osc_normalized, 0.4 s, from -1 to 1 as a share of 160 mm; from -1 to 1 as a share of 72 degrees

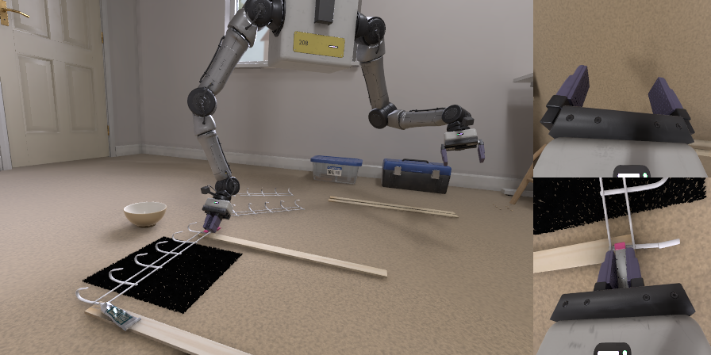R 158 -406 28, 56 -42 -71, -60 -80 0, 15. L 377 444 311, 49 -20 -85, -67 -70 -22, 94. Base. Camera 1124 -494 412, -94 28 -20, 28 96 5

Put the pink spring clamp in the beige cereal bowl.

[0.049, 0.039, 0.002, 0.000, 0.002, -0.181, 0.80, -0.030, -0.044, -0.026, -0.003, 0.001, 0.000, -1.00, 0.000, 0.000, 0.000]
